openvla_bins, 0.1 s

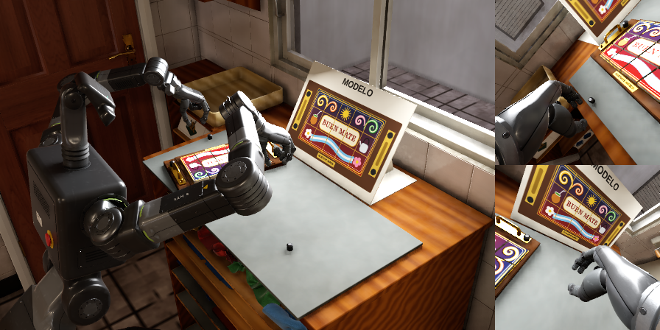R 80 -14 1501, 7 83 55, 94 -25 25, 29, tips 15 25 124, 24 69 125, 6 69 125, -10 40 66, -21 39 59. L -177 -151 1814, 6 84 55, -94 23 -25, 32, tips 15 -24 124, 23 -70 125, 7 -70 126, -10 -40 66, -22 -40 59. Base. Camera 1811, -7 -84 -54

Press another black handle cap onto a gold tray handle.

128 136 108 128 128 128 76 128 128 128 128 128 128 128 128 128 128 128 128 128 128 128 134 133 130 130 131 129 84 128 128 128 128 128 128 128 128 128 128 128 128 128 128 128 128 128 128
